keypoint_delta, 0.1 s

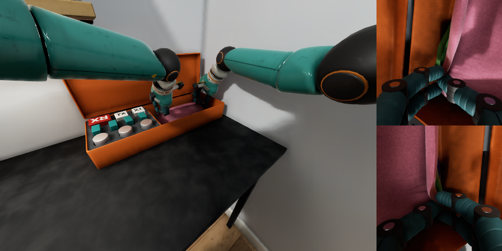R 45 247 564, -35 81 47, -48 -59 65, 0, tips 0 -6 146, 12 4 147, -12 4 147. L -113 239 457, -25 79 57, 53 60 -60, 0, tips 0 7 147, 12 -3 148, -12 -3 147. Base. Head -15 35. Camera 296, 0 57 82, 100 0 0

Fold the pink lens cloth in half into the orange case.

R499505501498498502498498502t500518490i500486493m500487493 L498504503500500500500500500t500481490i500515492m500514493
